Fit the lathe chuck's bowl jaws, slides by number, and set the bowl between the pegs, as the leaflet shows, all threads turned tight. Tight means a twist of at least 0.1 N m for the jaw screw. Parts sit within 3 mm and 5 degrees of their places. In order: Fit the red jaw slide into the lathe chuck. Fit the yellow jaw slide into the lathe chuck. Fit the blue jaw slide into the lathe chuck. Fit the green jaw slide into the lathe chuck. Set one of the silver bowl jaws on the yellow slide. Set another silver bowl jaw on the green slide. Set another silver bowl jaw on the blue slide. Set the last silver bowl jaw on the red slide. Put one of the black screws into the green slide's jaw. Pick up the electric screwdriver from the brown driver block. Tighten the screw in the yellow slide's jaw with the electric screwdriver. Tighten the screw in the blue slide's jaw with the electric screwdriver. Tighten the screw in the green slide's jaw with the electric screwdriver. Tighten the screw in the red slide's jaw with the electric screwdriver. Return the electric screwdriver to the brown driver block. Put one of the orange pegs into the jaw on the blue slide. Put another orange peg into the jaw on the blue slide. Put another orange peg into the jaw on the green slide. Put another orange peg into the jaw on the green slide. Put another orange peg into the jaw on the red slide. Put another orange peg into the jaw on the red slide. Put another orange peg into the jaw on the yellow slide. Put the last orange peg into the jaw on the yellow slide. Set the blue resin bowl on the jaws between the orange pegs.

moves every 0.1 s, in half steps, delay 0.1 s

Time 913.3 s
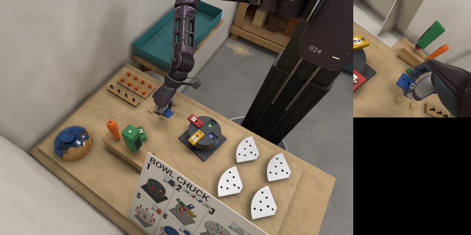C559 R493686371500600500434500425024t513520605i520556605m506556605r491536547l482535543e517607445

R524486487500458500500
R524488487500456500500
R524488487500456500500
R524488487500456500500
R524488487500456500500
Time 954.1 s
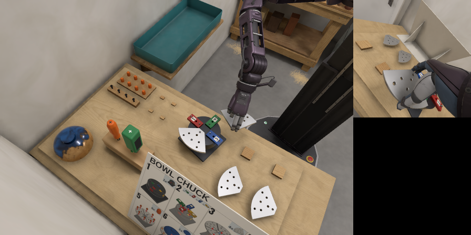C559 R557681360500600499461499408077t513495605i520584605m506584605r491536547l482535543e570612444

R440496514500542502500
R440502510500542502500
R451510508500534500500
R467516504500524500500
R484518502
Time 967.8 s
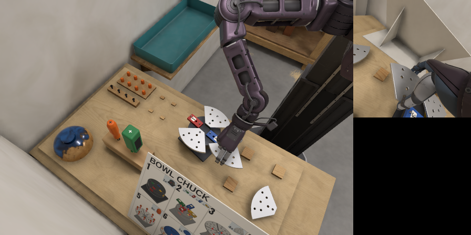C559 R545679327499600499439498421076t513495604i520583605m506584605r492535547l481535542e541602401

R495490520500458500500t500525501r500501499
R495490520500458500500
R496492518500456500500
R494494517500456500500
R494494517500456500500
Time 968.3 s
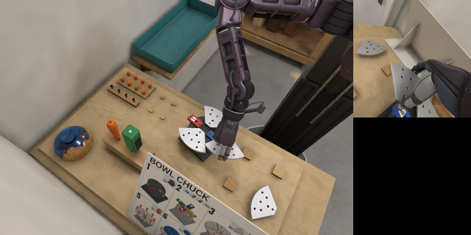C559 R544678331500600498471498404076t512495604i520583605m506584605r492536547l481535542e542598411

R494496517500458500500e504518535
R494496517500458500500
R495498522500456500500
R496496518500456502500
R498498516500456500500t502525502
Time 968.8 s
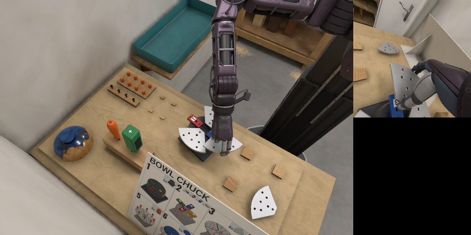C559 R541677336501600498506498400076t512495604i520583605m506584605r492536547l481535542e543599416

R498500516500454500500
R496500518498454500500
R496502518498456500500
R496504518500456500500
R498510516500456500500
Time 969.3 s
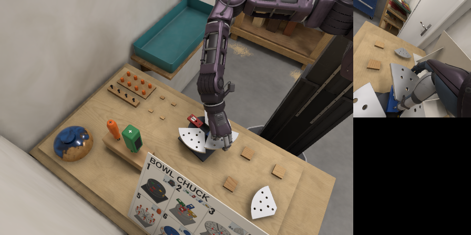C559 R540677340501600498542498409076t512494604i520583605m506583605r492536547l481535542e543603417

R496516516500458500500
R496520514500464500500e501530490
R498524512500474502500e500530488
R501522508500484502500
R501512504
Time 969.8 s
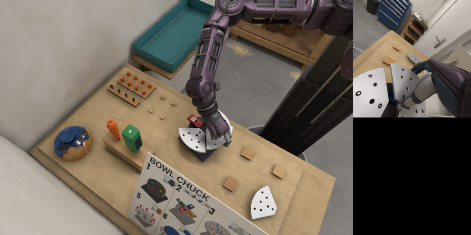C559 R539681343502600498567497425076t512494604i520583605m506583605r492536547l481535542e542609414

hold
hold
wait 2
R505504495502500500500
R507510493504500501500
R507516493
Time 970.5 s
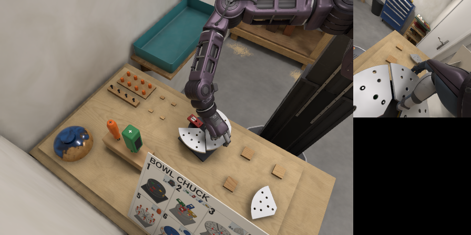C559 R538683344502600498570498428076t512494604i520583605m506583605r492536547l481535542e542609413

R504514497
R504508501
hold
R502500500
hold
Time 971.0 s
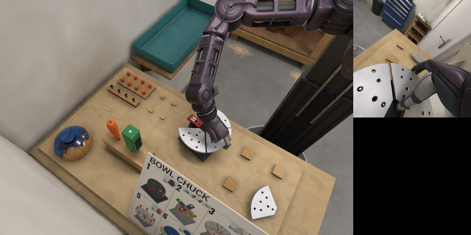C559 R539686343502600500570499428076t513494604i520583605m506583605r492536547l481535542e542611411

hold
hold
R502502500
R502506500t501519502i498489501m500491500
R502506500t500506501i499496500m500497500
Rt500499500i500501500m500501500
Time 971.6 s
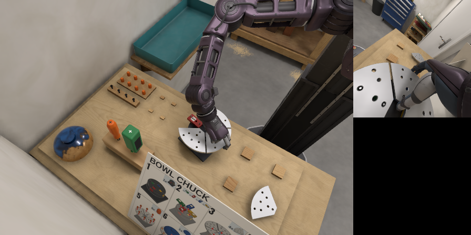C559 R539687343502600500570499429077t513494604i520583605m506583605r492536547l481535542e542611410

R502502500t500497499i501503500m500503500
Rt500496499i501504500m500505500
Ri500503500
Rt500499500i500502500r500500501l500500501
Ri499501500r500498505l501498504
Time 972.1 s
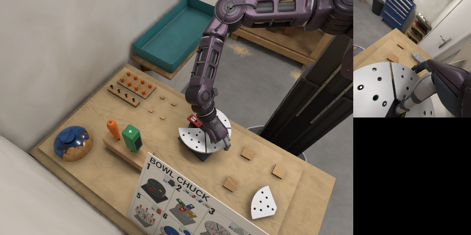C559 R539688343502600500570499428081t513489603i521588605m506589605r492536547l481535542e542611410

Rr500499504l500499503
Rt500501500r500498504l501498505
Rr500499504l500500503
Rr500500504
R502494500l500500501
